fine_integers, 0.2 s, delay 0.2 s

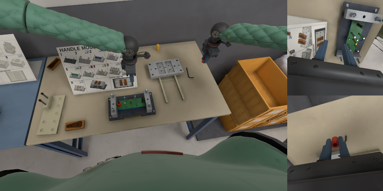R 715 -503 980, 0 0 -100, -100 0 0, 19. L 614 -25 1031, -1 1 -100, -100 9 1, 40. Base. Head -9 60. Camera 132 -17 1654, 49 -7 -87, -15 -99 0
71515,-50293,97962,-22207,22171,-34,1919,61418,-2521,103133,-21185,23188,205,3951,0,0,0,-1542,10409

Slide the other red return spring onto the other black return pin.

67228,-40743,99356,-22218,22185,19,0,68819,-9973,104982,-20275,23945,3,3951,-2,0,-1,-1531,10402
